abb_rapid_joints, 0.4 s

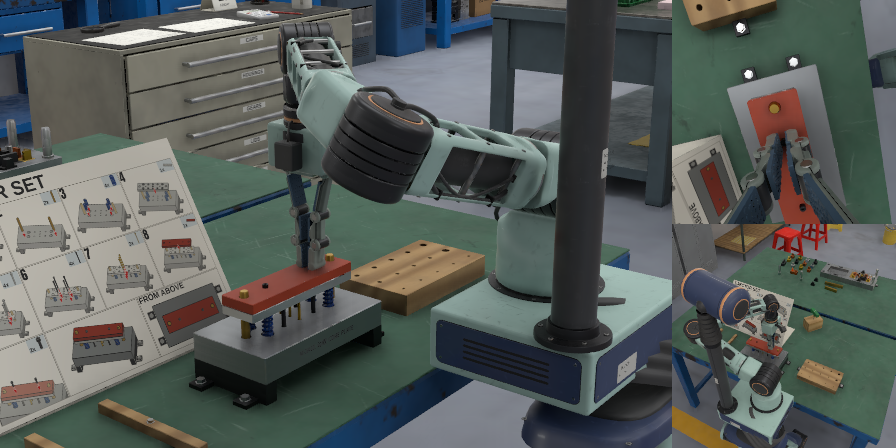R joints -93 75 -111 132 65 95 47, 318 134 964, 0 0 -100, -100 0 0, 7. Torso joints 319. Base. Camera -624 1220 1484, 60 -73 -32, -77 -63 -1
MoveAbsJ [-93.3,75.1,-111.2,132.0,64.8,95.2,47.1], vmax, fine, tool0;
g_MoveTo 7.4;
Set_torso [319.2];
Set_base [0.0,0.0,0.0];

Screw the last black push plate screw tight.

MoveAbsJ [-92.8,77.1,-112.0,132.0,65.5,96.8,76.3], vmax, fine, tool0;
g_MoveTo 7.1;
Set_base [0.1,0.2,0.0];
